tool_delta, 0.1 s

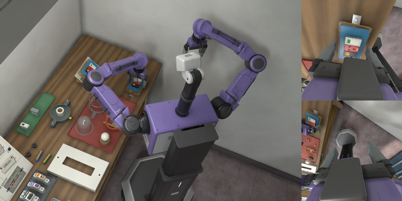R 393 1306 1221, 0 100 0, 96 0 29, 94. L 108 1587 1221, 0 100 0, 93 0 -36, 94. Base. Camera 1632, 10 82 56, 99 -12 0

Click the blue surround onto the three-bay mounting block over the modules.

R500500500 L500500455500500500500
